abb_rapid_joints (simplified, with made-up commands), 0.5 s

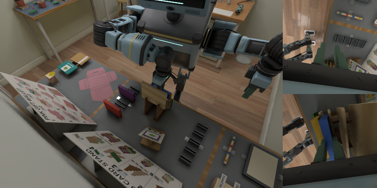R joints 137 4 -95 99 -75 84 12, 407 62 169, 3 -1 -100, 99 -15 3, 15. L joints 157 76 -94 113 112 -115 -58, 380 408 301, 0 0 -100, 99 -16 0, 22. Torso joints 373. Base. Camera 890 211 785, -54 -29 -79, -44 90 -3
T_ROB_R: MoveAbsJ [137.3,3.8,-95.3,98.8,-74.7,84.0,12.3], v10, fine, tool0;
T_ROB_R: g_MoveTo 15.5;
T_ROB_L: MoveAbsJ [156.7,76.4,-94.3,113.2,112.1,-115.3,-57.7], v10, fine, tool0;
T_ROB_L: g_MoveTo 22.2;
Set_torso [373.3];
Set_base [0.0,0.0,0.0];

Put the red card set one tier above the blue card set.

T_ROB_R: MoveAbsJ [137.4,3.8,-95.2,98.8,-74.5,84.1,12.2], v10, fine, tool0;
T_ROB_R: g_MoveTo 32.5;
Set_base [0.1,0.0,0.0];
